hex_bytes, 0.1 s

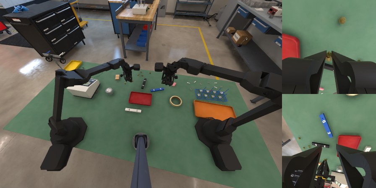R 150 491 457, -29 92 25, -15 21 -97, 31. L -84 599 560, 27 96 2, -11 1 99, 10. Head 0 55. Camera 1508, 0 82 57, 100 0 0

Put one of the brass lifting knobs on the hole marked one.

7288037F07F57BE64998D79C7047AF8DE71F8B2EA8800800
